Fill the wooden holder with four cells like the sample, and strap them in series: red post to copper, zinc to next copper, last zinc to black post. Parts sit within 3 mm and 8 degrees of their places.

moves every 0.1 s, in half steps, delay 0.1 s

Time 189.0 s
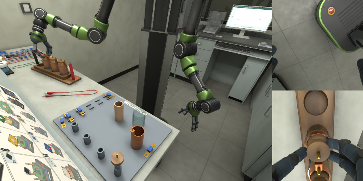C534 R348591471502600501543498590030t500476645i512523646m488523646e438555480 L591667409495599514458485590126t500575645i512426647m488426647e572561446

R502492500
R502488500
R504488501
R506492499
R506498499
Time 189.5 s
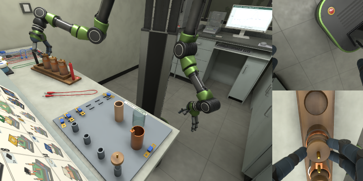C534 R348590471502600501543498590030t500476645i512522647m488523646e438554480 L590667409495599514458485590126t500575645i512426647m488426647e572561446

R504502499
R502504500
R502504500
hold
hold
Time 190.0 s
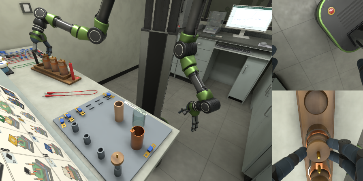C534 R348590471502600501543498590030t500476645i512522647m488523646e438555479 L590667409495599514458485590126t500575645i512426647m488426647e572561446

hold
R504500501t500508498i500492498m500493498
Rt500503499i500497499m500497499
Rt500499500i500501500m500501500
Rt500498500i500502500m500502500
Rt500497500i500504500m500504500
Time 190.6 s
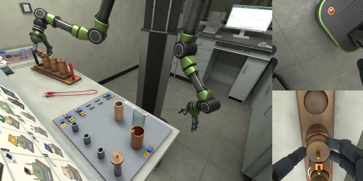C534 R348591471502600501543498590033t500474645i512524647m488524646e438555479 L591667409495599514458485590126t500575645i512426647m488426647e572561446

Rt500496500i500504500m500504500
Rt500494500i500507500m500506500
Rt500496501i500505500
hold
R502490502
R500472502
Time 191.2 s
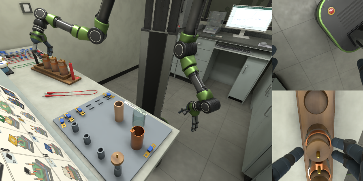C534 R348591471502600501543498590045t500468645i512531647m488530647e439555479 L591667409495599514458485590126t500575645i512426647m488426647e572561446

R504446499t500492500i500508500m500508500
R513416492500498500500t500490500i500510500m500510500
R534404477500494500500
R557404459500488500500
R583422441500484500500
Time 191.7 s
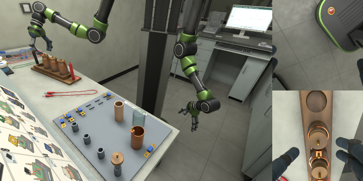C534 R350578469501600501542498591063t500459646i512540647m488539647e437554479 L590667409495599514458485590126t500575645i512426647m488426647e572561446

R603446428500482500500
R615468420498480500500
R619486416498478500500
R621496415498478498500
R621502415500478498500
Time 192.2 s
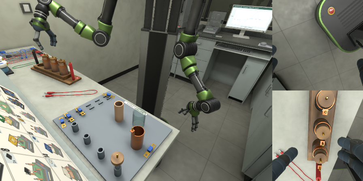C534 R368570456501600501531499595065t500458646i512541647m488540646e447558475 L591667409495599514458485590126t500575645i512426647m488426647e572561446

R621502415500478498500
R620502414498476500500
R620502414498476500500
R621504415498476500500
R621504415498478500500
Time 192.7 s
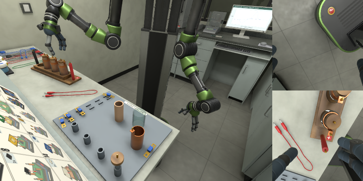C534 R394570437501600501514498599065t500458646i512541647m488540646e467561474 L591667409495599514458485590126t500575645i512426647m488426647e572561446

R621504415498478500500
R620504414498478498500
R620504414498478498500
R620504414498478498500
R620504414498478500500
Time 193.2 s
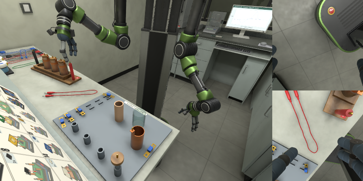C534 R415571421500600502500498600065t500458646i512541647m488540646e475561478 L591667409495599514458485590126t500575645i512426647m488426647e572561446

R620504414498478500500
R620504414498476500500
R620504412496476499500
R618504412496476497500
R620504412498478498500
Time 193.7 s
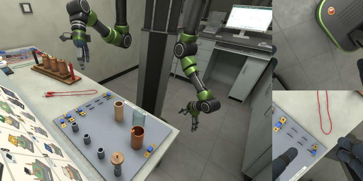C534 R441572402500600501483499599065t500458646i512541647m488540646e475561481 L591667409495599514458485590126t500575645i512426647m488426647e572561446

R620504412498478498500
R620504412498478500500
R620504412498478500500
R620504412498478500500
R620504412498478500500
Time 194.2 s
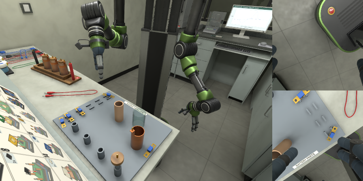C534 R465573384500600501468499595065t500458646i512541647m488540646e472561472 L591667409495599514458485590126t500575645i512426647m488426647e572561446

R620502412498478498500
R620502412498476498500
R620502414498476498500
R618502414498478500500
R613506419498478500500
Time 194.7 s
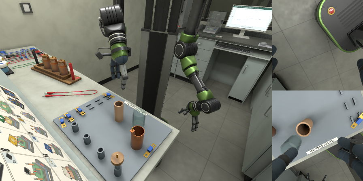C534 R488574366500600501453499589065t500458646i512541647m488540646e475559456 L591667409495599514458485590126t500575645i512426647m488426647e572561446

R601514427498482500500
R580522442498484498500
R553530464
R527528482
R509520493498498500500
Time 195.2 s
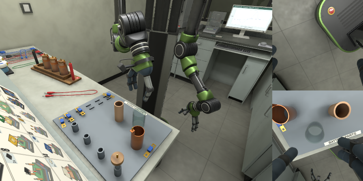C534 R505578353500600501444499583065t500458646i512541647m488540646e479556446 L591667409495599514458485590126t500575645i512426647m488426647e572561446

hold
hold
hold
hold
hold
R499498504
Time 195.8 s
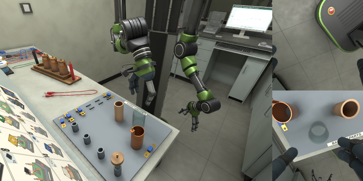C534 R506580353500600500444500583065t500458646i512541647m488540646e479556446 L591667409495599514458485590126t500575645i512426647m488426647e572561446

R497498506
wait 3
R498500502
hold
hold
R500514502
R502534502
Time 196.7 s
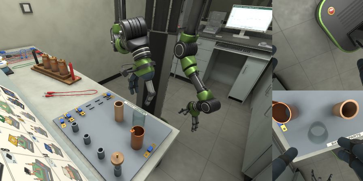C534 R506580353500600500444500583065t500458646i512541647m488540646e479556446 L591667409495599514458485590126t500575645i512426647m488426647e572561446

R502566502
R502588502
R499598504
R499592504t500504500i500496500m500496500
R499574504t500505500i500495500m500495500
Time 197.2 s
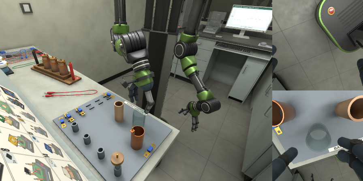C534 R506592353500600500444500583065t500458646i512541647m488540646e479557449 L591667409495599514458485590126t500575645i512426647m488426647e572561446

R499554504m500495500
R500532502t500505500i500495500m500495500
Rt500505500i500495500m500495500
Rt500505500i500495500m500495500
Rt500505500i500495500m500500501
